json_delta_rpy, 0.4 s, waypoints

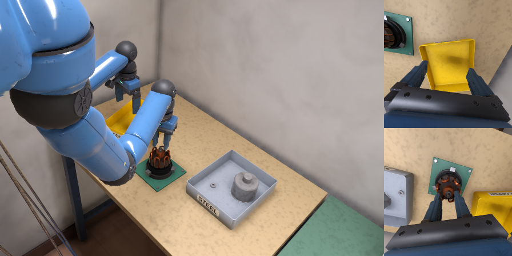R 515 0 1002, 0 -1 -100, -44 90 0, 31. L 544 231 1032, 0 0 -100, 0 100 0, 94. Base. Camera -97 -648 1810, 59 50 -63, 70 -71 10

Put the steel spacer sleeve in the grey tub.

{"right": {"position": {"x": 0.1, "y": 1.1, "z": -23.3}, "rotation": {"roll": 0.0, "pitch": -0.1, "yaw": 0.4}}, "left": {"position": {"x": 0.2, "y": -0.6, "z": 0.0}}, "base": {"forward": 0.1, "left": 0.0, "turn_left": 0.0}}
